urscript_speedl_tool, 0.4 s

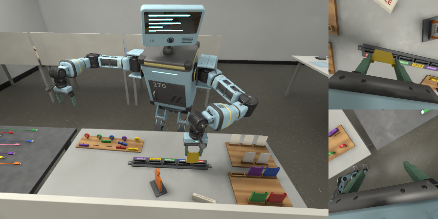R -649 619 1018, 0 100 0, -95 0 33, 110. L 155 684 630, 0 100 0, -100 0 5, 61. Base. Camera 816, 0 55 83, 100 -1 0

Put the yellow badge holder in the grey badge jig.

speedl(in_tool([0.000, 0.000, 0.000, 0.00, 0.00, 0.00]), a=5) # right
rq_move(0) # right
speedl(in_tool([-0.034, 0.238, 0.013, 0.00, 0.00, 0.00]), a=5) # left
rq_move(122) # left
set_base([0.000, 0.000, 0.000])
